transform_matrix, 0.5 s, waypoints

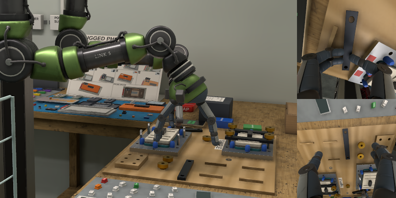R 478 -126 99, 0 0 -100, -100 -2 0, 123, tips 0 -71 146, 12 69 147, -12 69 147. L 379 251 13, -1 -1 -100, 34 -94 0, 10, tips 0 14 129, 12 -14 131, -12 -14 131. Base. Camera 669 -1224 411, -25 95 -20, 97 26 3
right matrix: 0.025 -1.000 0.000 0.478 -1.000 -0.025 0.003 -0.126 -0.003 0.000 -1.000 0.099; gripper: 0.123; thumb: 0.000 -0.071 0.146; index: 0.012 0.069 0.147; middle: -0.012 0.069 0.147
left matrix: 0.940 0.342 -0.008 0.379 0.341 -0.940 -0.007 0.251 -0.010 0.004 -1.000 0.013; gripper: 0.010; thumb: 0.000 0.014 0.129; index: 0.012 -0.014 0.131; middle: -0.012 -0.014 0.131
base: 0.000 0.000 0.000

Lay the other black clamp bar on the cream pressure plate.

right matrix: 0.020 -1.000 0.000 0.478 -1.000 -0.020 -0.001 -0.126 0.001 0.000 -1.000 0.091; gripper: 0.085; thumb: 0.000 -0.050 0.146; index: 0.012 0.048 0.147; middle: -0.012 0.047 0.147
left matrix: 0.990 0.139 -0.003 0.364 0.139 -0.990 -0.005 0.188 -0.003 0.004 -1.000 0.059; gripper: 0.000; thumb: 0.000 0.004 0.123; index: 0.012 -0.005 0.126; middle: -0.012 -0.005 0.126
